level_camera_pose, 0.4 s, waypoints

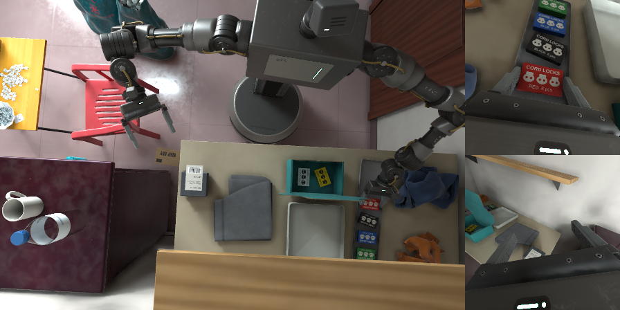R -243 788 115, 39 23 -89, -81 -38 -45, 110. L 659 1213 -141, -10 64 -76, -99 0 14, 84. Base. Camera 1235, 0 100 7, 100 0 0
R439697279539523411419462455110 L665803215490564424401500514084 B500500500

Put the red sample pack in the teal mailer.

L664796216486564425402500519080
